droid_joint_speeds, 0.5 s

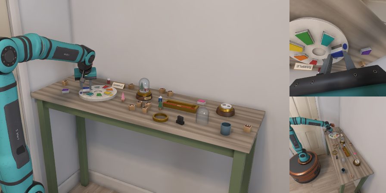R joints 0 -6 115 19 51 -44, 663 52 51, 36 25 -90, -56 83 0, 35. Camera -723 -836 662, 86 34 -38, 37 -93 1

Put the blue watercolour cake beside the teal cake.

[0.00, 0.01, 0.04, 0.02, -0.05, -0.02, 0.74]
